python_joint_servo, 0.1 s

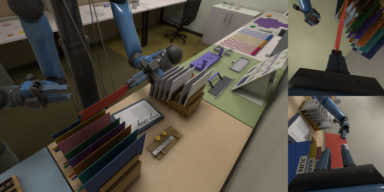R joints 52 -3 127 101 -106 35, 385 -267 270, 54 84 0, 0 0 100, 32. L joints -11 30 98 76 -91 -21, 545 -91 314, -5 -98 -20, 87 5 -50, 5. Torso joints 675. Base. Camera 869 -364 656, -50 53 -68, 70 72 5
right.servo_j([0.914, -0.055, 2.214, 1.767, -1.853, 0.617])
right.gripper.move(0.032)
left.servo_j([-0.184, 0.521, 1.716, 1.333, -1.596, -0.362])
left.gripper.move(0.005)
torso.move(0.675)
base.move(0.000, 0.000, 0.000)

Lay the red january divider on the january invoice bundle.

right.servo_j([0.884, -0.076, 2.217, 1.761, -1.821, 0.572])
left.servo_j([-0.130, 0.518, 1.702, 1.392, -1.631, -0.224])
left.gripper.move(0.000)
